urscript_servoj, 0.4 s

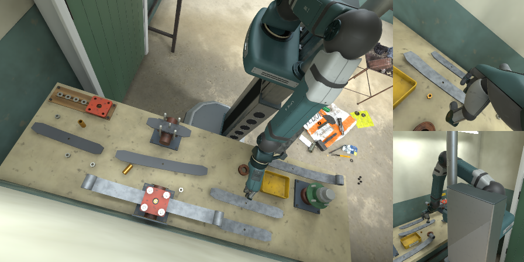R joints -98 60 105 -22 12, -44 551 90, -12 0 -99, 2 100 0, 31, tips 15 15 108, 16 79 108, 6 44 74. Torso joints 824. Base. Camera 301 740 866, -9 -41 -91, -95 -25 21
servoj([-1.7164, 1.0419, 1.8327, -0.3884, 0.2043])
rq_move(172)
set_thumb([0.015, 0.015, 0.108])
set_index([0.016, 0.079, 0.108])
set_middle([0.006, 0.044, 0.074])
set_torso([0.824])
set_base([0.000, 0.000, 0.0000])

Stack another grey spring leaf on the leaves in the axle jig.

rq_move(171)
set_index([0.015, 0.079, 0.109])
set_base([-0.015, 0.000, -0.0001])
